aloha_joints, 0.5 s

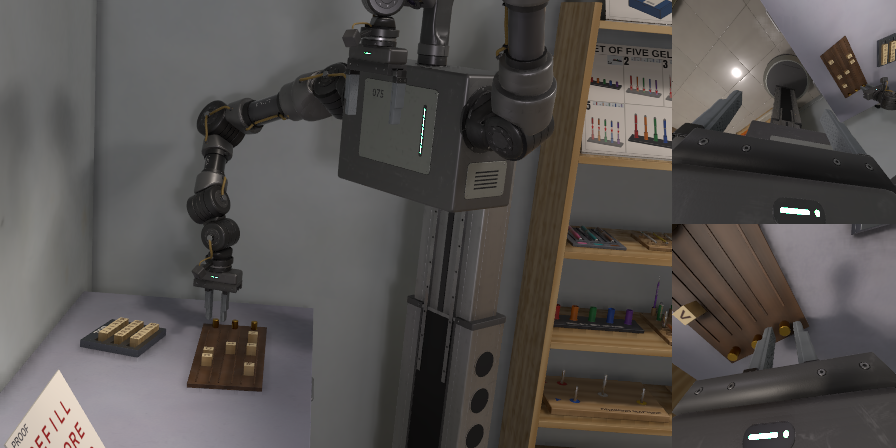R joints 38 69 -96 107 -37 -31 77, 253 -450 793, 0 0 -100, 60 -80 0, 27. L joints 153 20 -100 130 -54 51 -147, 299 105 1378, 0 0 -100, 0 -100 0, 110. Torso joints 888. Camera 1383 1297 1562, -63 -74 -24, -77 63 8
[2.668, 0.357, -1.741, 2.277, -0.939, 0.899, -2.574, 1.00, 0.658, 1.210, -1.684, 1.874, -0.654, -0.534, 1.346, 0.24, 0.888]

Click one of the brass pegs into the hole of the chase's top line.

[2.667, 0.356, -1.741, 2.277, -0.939, 0.898, -2.574, 1.00, 0.644, 1.195, -1.686, 1.848, -0.633, -0.531, 1.333, 0.24, 0.888]
